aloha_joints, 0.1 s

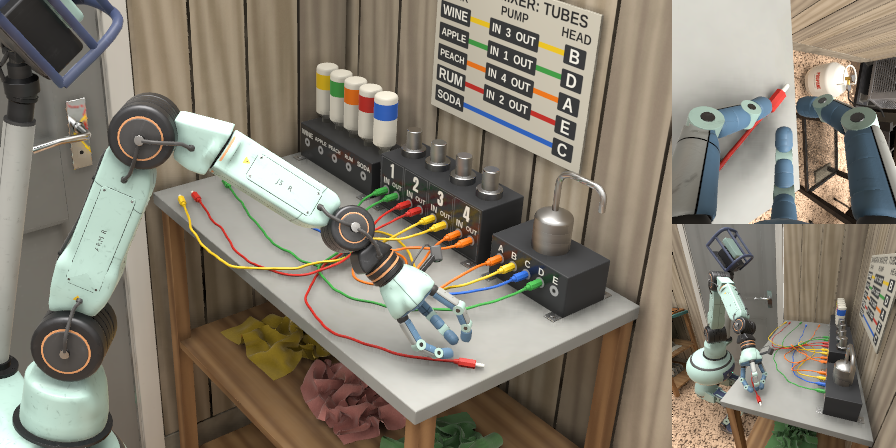R joints 37 4 108 -29 14 107, 473 -386 47, 43 -59 -68, -50 -79 36, 27, tips 0 -21 147, 19 11 146, -19 11 147. Torso joints 25. Base. Camera -453 -1343 975, 51 71 -48, 82 -58 1
[0.640, 0.070, 1.878, -0.509, 0.250, 1.873, 0.19, 0.000, -0.021, 0.147, 0.019, 0.011, 0.146, -0.019, 0.011, 0.147, 0.025, 0.000, 0.000, 0.000]

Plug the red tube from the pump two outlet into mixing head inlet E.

[0.667, 0.101, 1.860, -0.314, 0.203, 1.633, 0.19, 0.000, -0.022, 0.147, 0.019, 0.011, 0.146, -0.019, 0.011, 0.147, 0.025, 0.000, 0.000, 0.000]
